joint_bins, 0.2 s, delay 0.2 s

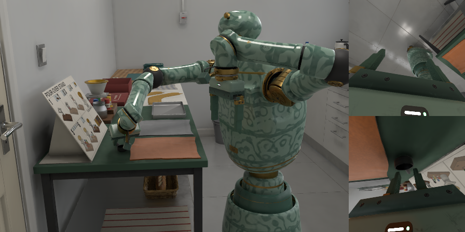R joints 107 1 -115 61 136 -143 22, 594 -159 34, 0 -73 -68, 100 1 -1, 34. L joints 158 68 -122 118 157 -121 88, 419 333 214, 0 0 -100, 0 -100 0, 110. Torso joints 208. Base. Camera 967 1168 492, -41 -88 -25, -90 43 -2

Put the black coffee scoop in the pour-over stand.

126 130 129 129 125 130 127 78 128 128 128 128 128 128 128 255 128 128 128 128
